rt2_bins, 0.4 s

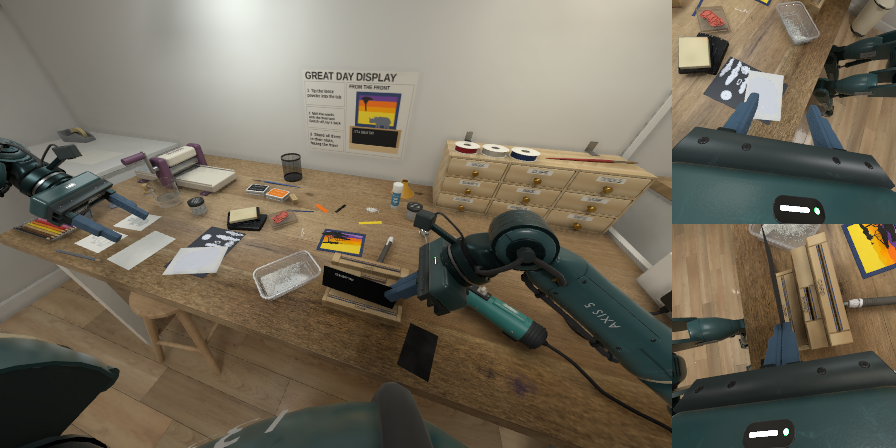R 375 -29 99, 4 62 -78, 99 -10 -3, 0. L 386 538 151, 13 -72 -68, -98 -18 1, 68. Base. Camera 114 19 447, 77 17 -61, 22 -98 0

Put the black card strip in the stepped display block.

0 129 129 121 128 128 128 255 128 128 128 128 128 128 98 128 128 128
